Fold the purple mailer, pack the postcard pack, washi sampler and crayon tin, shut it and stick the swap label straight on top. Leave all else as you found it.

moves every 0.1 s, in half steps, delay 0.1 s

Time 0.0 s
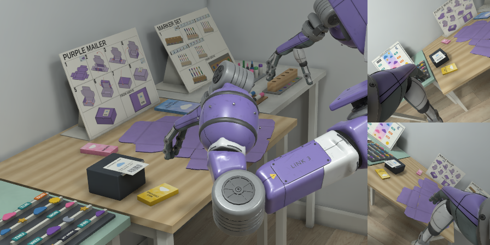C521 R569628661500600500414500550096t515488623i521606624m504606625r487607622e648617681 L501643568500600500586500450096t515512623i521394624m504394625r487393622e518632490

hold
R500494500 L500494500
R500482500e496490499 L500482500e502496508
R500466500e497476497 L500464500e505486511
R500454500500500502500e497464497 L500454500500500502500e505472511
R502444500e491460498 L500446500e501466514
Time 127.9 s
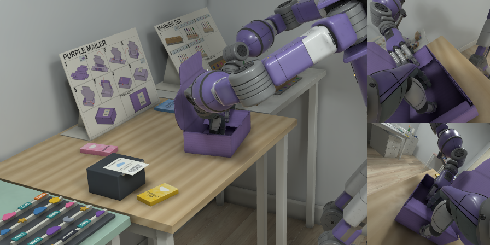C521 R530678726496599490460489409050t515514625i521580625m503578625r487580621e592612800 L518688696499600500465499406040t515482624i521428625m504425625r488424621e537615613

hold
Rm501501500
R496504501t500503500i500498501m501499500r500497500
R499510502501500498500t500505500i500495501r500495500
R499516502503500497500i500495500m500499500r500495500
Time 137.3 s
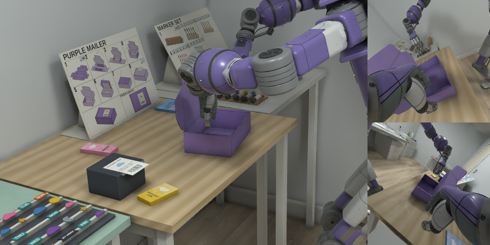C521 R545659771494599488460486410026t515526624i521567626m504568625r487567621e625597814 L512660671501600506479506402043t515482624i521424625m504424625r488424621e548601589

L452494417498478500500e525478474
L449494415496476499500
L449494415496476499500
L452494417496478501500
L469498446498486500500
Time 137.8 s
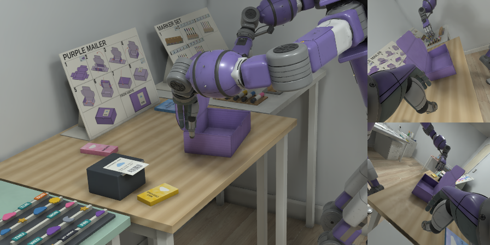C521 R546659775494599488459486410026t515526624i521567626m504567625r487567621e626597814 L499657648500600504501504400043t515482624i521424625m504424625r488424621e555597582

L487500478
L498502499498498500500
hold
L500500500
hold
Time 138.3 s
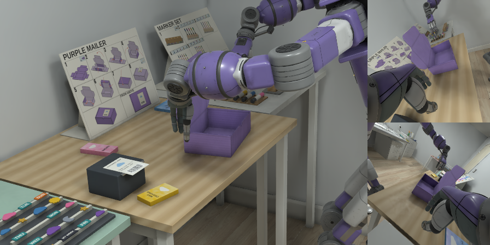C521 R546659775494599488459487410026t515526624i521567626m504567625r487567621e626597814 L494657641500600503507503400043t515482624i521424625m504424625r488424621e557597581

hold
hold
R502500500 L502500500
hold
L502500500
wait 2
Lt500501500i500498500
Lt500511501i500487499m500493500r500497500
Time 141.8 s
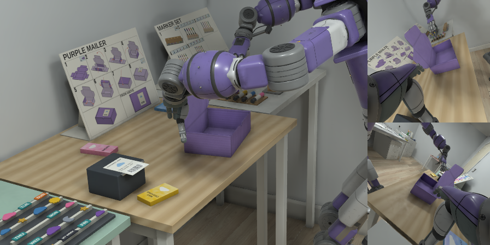C521 R544659775494599488459487410096t515463606i521630607m504631608r487631604e624597814 L491657641500600503507503400096t516536607i521370607m504370608r487369604e553596581

B509503496
B509503496
B509503496
B510503496
B510503496
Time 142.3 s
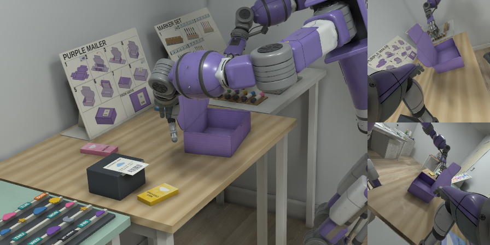C521 R540659776494599488457487411096t515463606i521630607m504631608r487631604e621597813 L485657643500600503505503400096t516536607i521370607m504370608r487369604e546596582

B510503496
B510504497
B509504497
B509503496
B509503496
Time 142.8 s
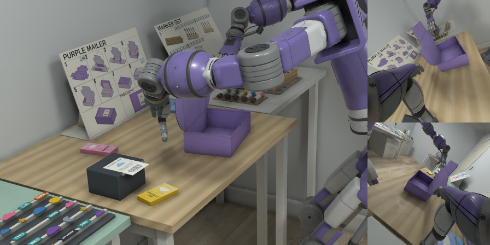C521 R536659777494599488456487411096t515463606i521630607m504631608r487631604e617597813 L479657645500600503504503400096t516536607i521370607m504370608r487369604e539596583

B509503496
B508502497
B507502497
B506502498
B505502498
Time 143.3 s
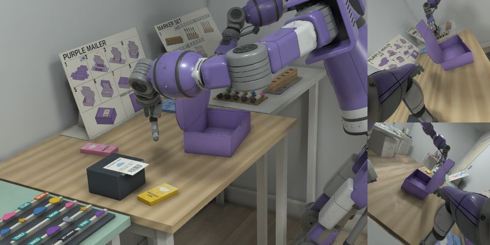C521 R532659778494599488455487412096t515463606i521630607m504631608r487631604e614597813 L474657647500600503502503400096t516536607i521370607m504370608r487369604e533596584

B504502498
B503501498
B502500499
hold
hold
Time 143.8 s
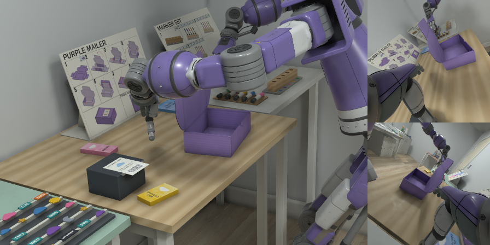C521 R531659778494599488454487412096t515463606i521630607m504631608r487631604e612597813 L471657648500600503502503400096t516536607i521370607m504370608r487369604e530596585

hold
hold
hold
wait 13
R477502506t500502502i500497502m500497502r500498502 L467502526498484500500t500498502i500503502m500502502r500502502
R453506509502502500500t500508507i500492507m500492507r500492507 L432504553498468499500t500492507i500509507m500508507r500508507
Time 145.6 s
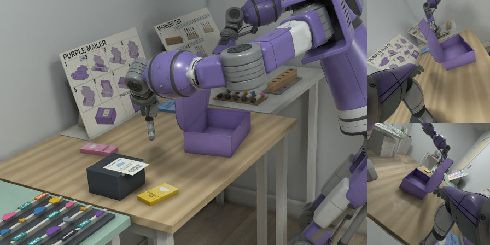C521 R531659779494599488454487412096t515463606i521630607m504631608r487631604e612597813 L471657648500600503502503400096t516536607i521370607m504370608r487369604e530596585

R441508512503502497500t500512510i500488510m500488510r500488510 L421506564498464499500t500488510i500512510m500512510r500511510
R440506514t500510508i500488509m500488509r500488509 L423506564496462501500t500493506i500501501m500501500r500505505
R445506511502502500500t500508505i500491506m500489508r500489507 L432504559497462503500t500487507i499507503m500504500r500505503e459500551
R447506510504502499500t500505503i500494504m500495504r500495503 L442504557499462502500t500502498i500504503m500504503r500504502e461498550
R445506511t500504502i500496502m500496502r500497502 L448508558500462502500t500503498i500503503m500503504e468498547
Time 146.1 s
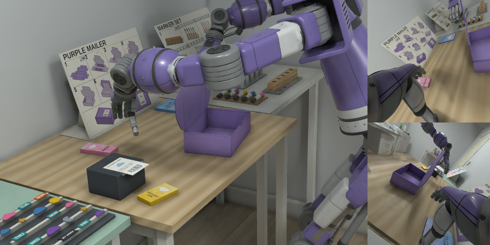C521 R516661782495599490453489413096t515476617i521615619m504616620r487616616e599601812 L453658663501600500534500406096t515524617i521379614m504378614r487379613e518599598

R443506511t500504502 L452510557500462502500t500504498i500501501m500502503
R443506511504502499500t500501501i500496502m500497501 L456510556500462502500t500497502i500502501m500501500
R446508513t500510503i500489504m500494502 L460510555500462502500t500485506i500510504m500507502
R446510513504502501500t500497499i500501500m500501500 L460510555500460502500t500499500i500499500m500501500
R449514510t500499499m500502499e447502476 L459510553498462500500m500499500
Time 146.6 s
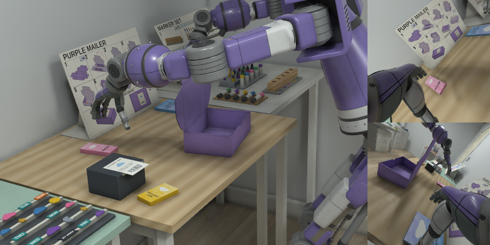C521 R501663785497600492452491413096t515483620i521607623m504610623r487613618e583604807 L440660678501600500565500424096t515520618i521386619m504384619r487382615e510599612

R453516509502502500500t500497499i500506498 L459508553499464502500i500495498
R457522510504502499500 L460512555500462502500t500502499
R469530507 L461522552500462502500
R482538504 L464536550500466502500
R492542502 L477558532500478502500
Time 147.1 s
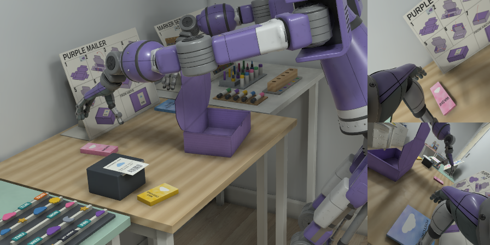C521 R489668788497600494451493413096t515482620i521612621m504612622r487613618e569607799 L429664693501600500587499451096t515523617i521383618m504383619r487382615e504600631

R496544501 L489572515499490502500
R498526499 L497550503
R500508500 L498518500
hold
hold
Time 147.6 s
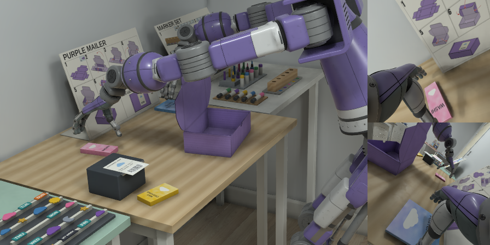C521 R488677788497600494451494413096t515482620i521611621m504612622r487613618e566611795 L426677697500600500592500461096t515523617i521383618m504383619r487382615e504607642

hold
hold
hold
R500498500
hold
hold
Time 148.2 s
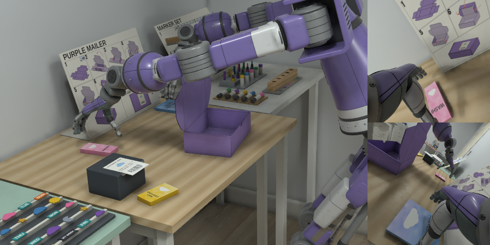C521 R488676788497600495451494413096t515482620i521611621m504612622r487613618e566611795 L426677697500600500592500461096t515523617i521383618m504383619r487382615e504607642

hold
R498524500500500498500 L500524502502500501500e501506506
R498548499 L500546502503500505500
R498550499 L499546502
R498540500 L498538500
R500532500 L500530502
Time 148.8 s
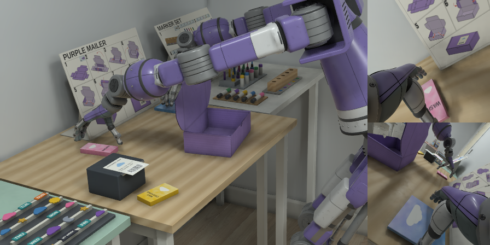C521 R487684788498600494451494413096t515482620i521611621m504612622r487613618e563615791 L426684698498600501592503461096t515523617i521383618m504383619r487382615e505611645

R500530500 L502528500
R500518500 L500516500
hold
hold
hold
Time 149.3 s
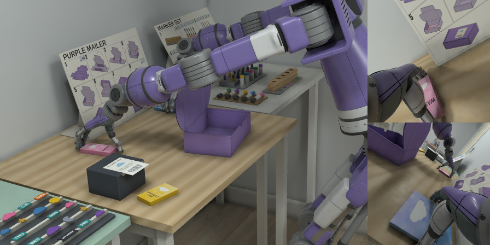C521 R487690788498600495451494413096t515481620i521611621m504612622r487613618e560617787 L426690698497600501592503461096t515523617i521383618m504383619r487382615e506614648

hold
Rt500502501
L499500502
Rt499502501
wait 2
Rt500507503i500493503m500495503r500495503 Lt500495503i500507504m500505504r500505503
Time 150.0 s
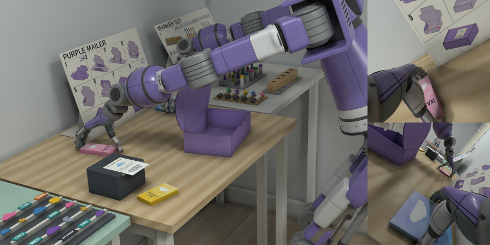C521 R487690788498600495451495413096t515481620i521611621m504612622r487613618e560617787 L426689698497600501592503461096t515523617i521383618m504383619r487382615e506614648

Rt500512504i500488504m500490503r500489503 Lt500490506i500512507m500511507r500510507
Rt500513504i500488503m500489502r500488502 Lt500490506i500513507m500512506r500511506
Ri500501500m500490501r500493501 L498500500t500493504i500507503m500513503r500512503
Rt500500499i500507498r500494500 Lt500497499i500507502m500502500
Rt499507502i500491502m500498501r500498501 L500502500t500487502i500509503m500501500r500502501
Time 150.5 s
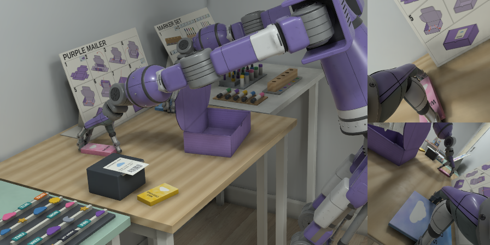C521 R487689789498600496451495413096t516484621i521604624m504601625r487601621e560617787 L425689698497600501592503461096t515519620i521392623m504395625r487395621e506614648

Rt499517504i500484503m500496501r500497501 Lt499478504i500512504m500503501r500503501
Rt499526506i500482503m500495501r500497501 Lt499480504i500513504m500505501r500504501
Rt500525505i499488502m500494500r500498500 Li500516505r500504501
Ri499487502 Lr500504501
Rm500494500
Ri500485501r501497501
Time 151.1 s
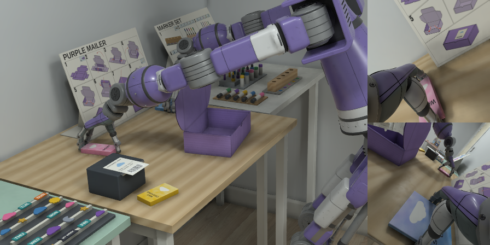C521 R488689789498600496451495413096t516485621i521599625m504600625r487600621e560617787 L426689698497600502592504461096t516515621i521392623m504394625r487395621e506614648

hold
R500498498 L500492500
R501486498 L500472500
R503472497m501492501 L503450495500502500500
R508462498 L509432488500508500500t498482503i499514504
R512458497t497520503i499482503m500490501r500496501e529474536 L515424478500516500500e493454434
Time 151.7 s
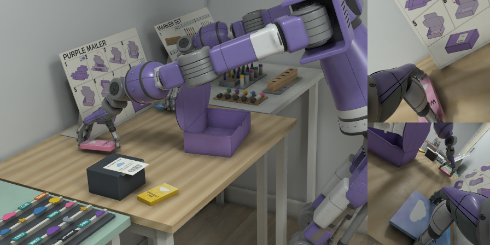C521 R488687788498600495451495413096t517487623i521601624m504602625r488601622e562616790 L426683698497600501592503460096t516515621i521392623m504395625r487395621e505611643

R516454498 L520422473500522500500e498452429
R520452497 L529430464500528498500e505460425
R524452496 L535440457501534498500
R526454498 L538456452501536498500
R530456497 L539472448500536498500
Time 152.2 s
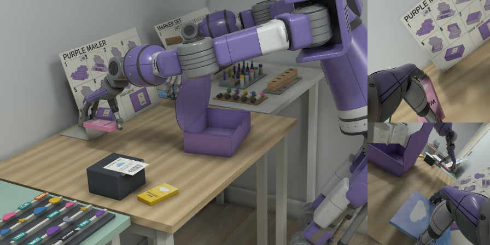C521 R492674788497600495451494413096t516487622i521601625m504601625r487602622e572609800 L432664689497600502580503441096t515515621i521392623m504395625r487395621e505600623

R534460498 L541486449500538498500r501505501
R542466496 L543494449501538498500
R550472496t496519503m501490500r501497500 L543496447502538500500
R557482497 L541496447500538500500
R561488496 L545496446500538498500
